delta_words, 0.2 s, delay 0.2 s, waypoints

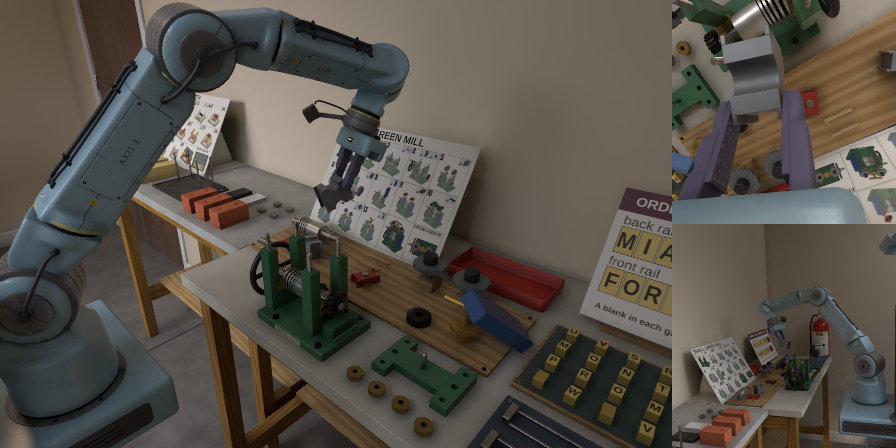R 2 255 751, -40 90 -20, -44 0 90, 31. Base. Camera 1369, 0 42 91, 100 1 0

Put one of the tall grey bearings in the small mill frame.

R left 13 up 4 near 43 tipnear 4 ccw 9 tipleft 7 close 31 B500501500
